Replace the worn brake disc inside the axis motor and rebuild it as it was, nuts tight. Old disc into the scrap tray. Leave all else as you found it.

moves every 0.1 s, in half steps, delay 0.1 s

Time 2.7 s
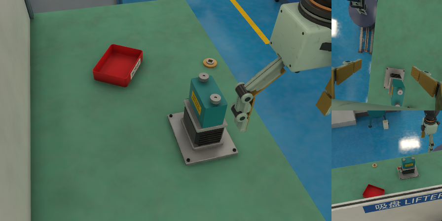C547 R562623363500600500403500474176e630455314

hold
B503500501
B510500504
B520500509
B531500513
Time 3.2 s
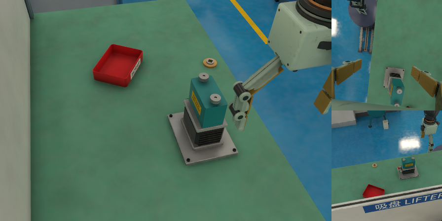C547 R561623364500600500404500473176e629455315

B540500517
B548499520
B554498523
B560497525
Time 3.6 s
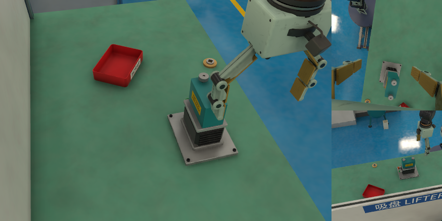C547 R550623374500600500405500468176e622455326

B563496527
B564494528
B564493527
B562492526
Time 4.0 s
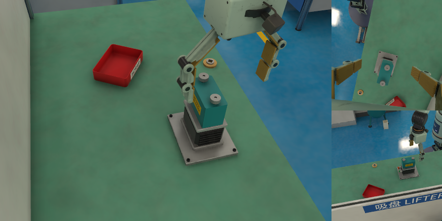C547 R535623387500600500408500460176e610455345

B558491525
B553491523
B546491520
B538492517
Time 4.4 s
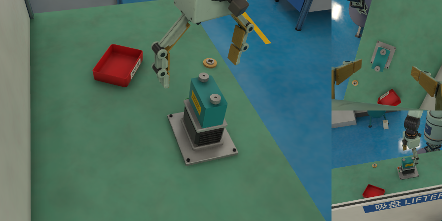C547 R522623399500600500411500454176e599455364

B530494513
B520495509
B510497505
hold
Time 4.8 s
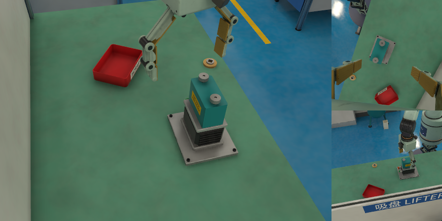C547 R516623405501600500413500451176e593455373

hold
hold
hold
R500498500500502500476
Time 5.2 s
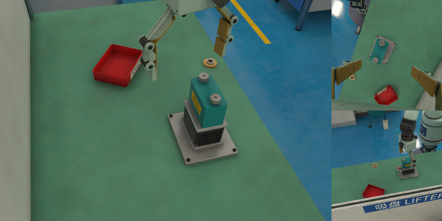C547 R516623404500600500413500451176e593455373

R501484502500510500500
R504468502500522500460
R515452506500538500460
R525448513500548500460
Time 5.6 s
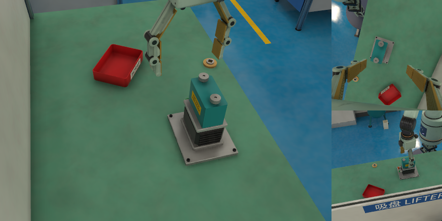C547 R517619405500600500408500461142e595453373

R535462516500550500460
R536486517499546498460
R533510517499546498460
R529526515499544498460
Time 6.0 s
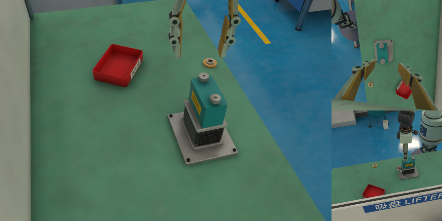C547 R524612408500600500400499497084e603448373

R520532510502536499467
R511530504502528499500
R503518500
R501506502500504500500
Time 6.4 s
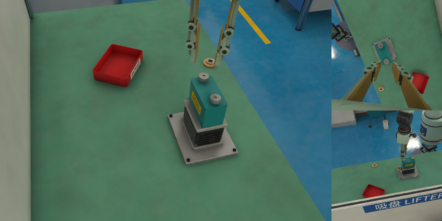C547 R528619410500600500403500523044e603449375

hold
hold
R499506498502512499500
R499512498502528499500
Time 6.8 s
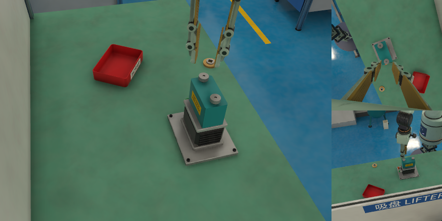C547 R528619410500600500403500524044e603449375

R499522498500544500500
R502528499500558500500
R502532499500566500500
R500532497500568500496
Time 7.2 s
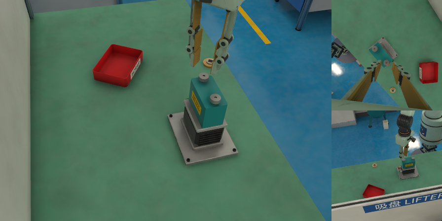C547 R528624410500600500418500558044e600451376

R502532499500568500500
R500530500500564500494
R500524500501552502500
R500518500501536502500
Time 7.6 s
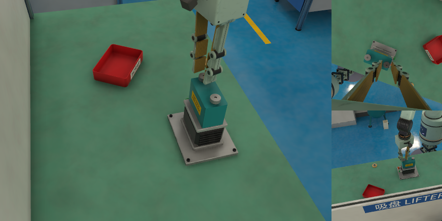C547 R528631410501600500456500590038e596455378

R500514500500520500500
R500512500
R500508500
hold
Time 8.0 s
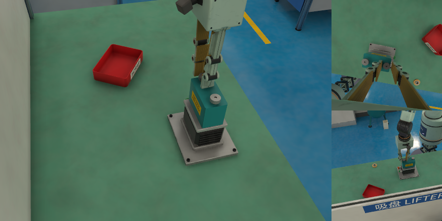C547 R528634410501600500468500595038e594456379

hold
R500500500
R500498500500500500462
hold
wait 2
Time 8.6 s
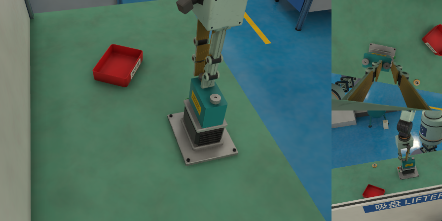C547 R528633410501600500468500595035e594456379

R498498501
hold
R498498501501494502500
R498498501501466502500
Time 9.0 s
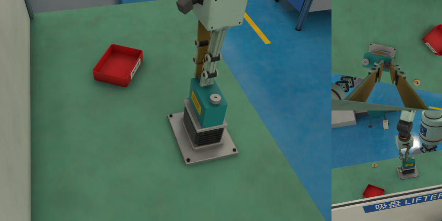C547 R528633409501600500468500595024e594456379

R498498501500434500500
R500498500500420500500
R500498500500418500500
R500498503500416500500
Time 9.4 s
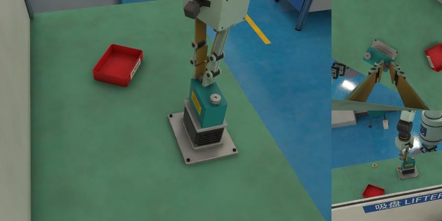C547 R528633409500600500434500575024e594456379

R500498503500418500500
R498498501500420500500
R498498501500420500500
R498498501500418500500
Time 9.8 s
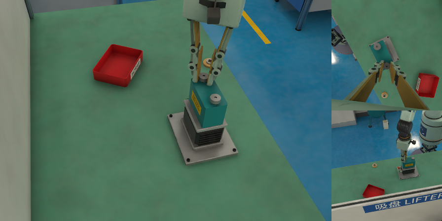C547 R528633409500600500403500524024e594456379

R500498503500418500500
R498498501500420500500
R498498501501420502500
R498498501501420502500
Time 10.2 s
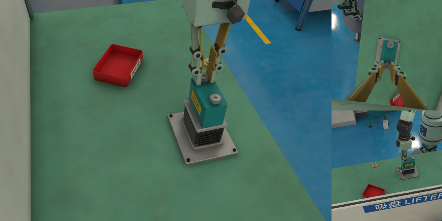C547 R528633409500600499407500464024e594456379

R498498501500420500500
R498498501500420500500
R498498501500420500500
R498498501500420500500
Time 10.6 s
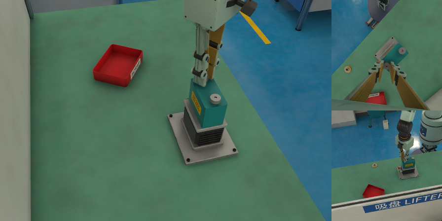C547 R528633409501600500444500417024e594456379

R498498501500420500500
R498498501501420502500
R498498501500420500500
R498498501500420500500
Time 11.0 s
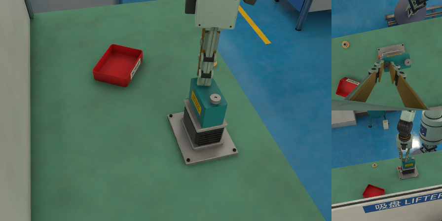C547 R528633409501600500502500400024e594456379

R498498501498422501500
R498498501498422501500
R498498501500420500500
R497498500500420500500
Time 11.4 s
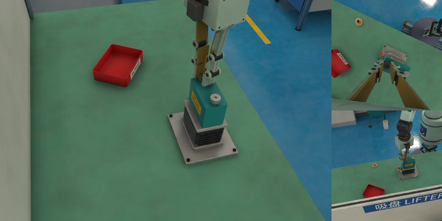C547 R528633410500600500558499419024e594456379

R497498500500420500500
R498498501500420500500
R498498501500420500500
R500498500498420501500
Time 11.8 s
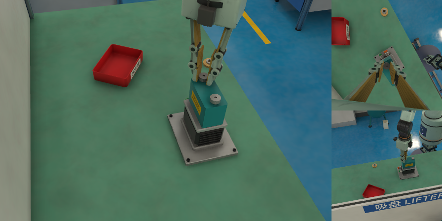C547 R528633410501600500594499466024e594456379

R499498498500420500500
R500498500500422500500
R500498500500422500500
R500498500500420500500
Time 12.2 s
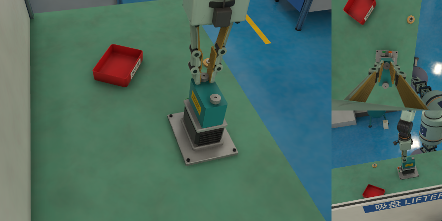C547 R528633410500600500597499526024e594456379

R500498500500420500500
R500498500498424501510
R500498500500450500508
hold
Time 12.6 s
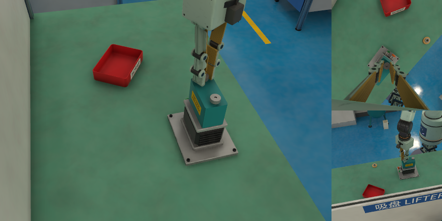C547 R528633410500600500565500576025e594456379

hold
R500502500500504500500
R500500500500530500500
R500500500500562500500
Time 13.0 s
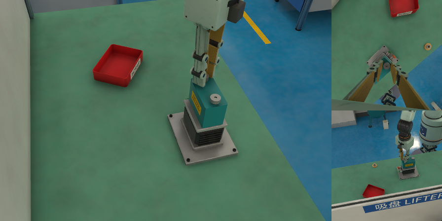C547 R528633410500600500560500580032e594456379

R500500500500578500500
R500500500500580500500
R500500500500580500500
R500500500500580500500
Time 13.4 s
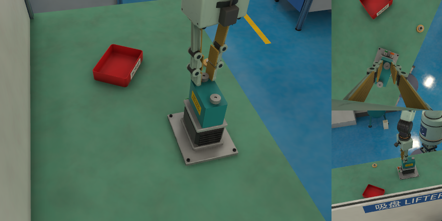C547 R528633410500600500592500539032e594456379

R500500500500578500500
R500500500500578500500
R500500500500580500500
R500500500500580500500
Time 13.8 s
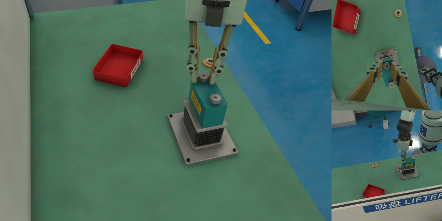C547 R528633410500600500598500480032e594456379

R500500500500580500500
R500500500500578500500
R500500500500578500500
R500500500500580500500
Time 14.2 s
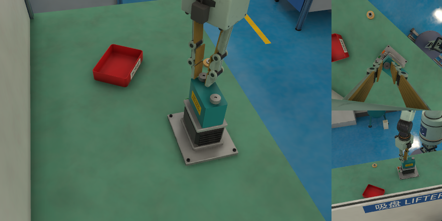C547 R528633410500600500569500428032e594456379

R500500500500580500500
R500500500500578500500
R500500500500578500500
R500500500500580500500
